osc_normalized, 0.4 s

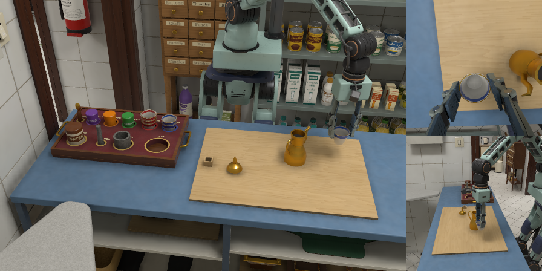R 516 352 130, 1 0 -100, 22 -98 0, 51. Base. Camera 1681 76 904, -81 -11 -58, -14 99 0

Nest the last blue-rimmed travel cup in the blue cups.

[-0.069, -0.469, 0.329, 0.000, 0.001, -0.266, 0.38, 0.000, 0.000, 0.000]
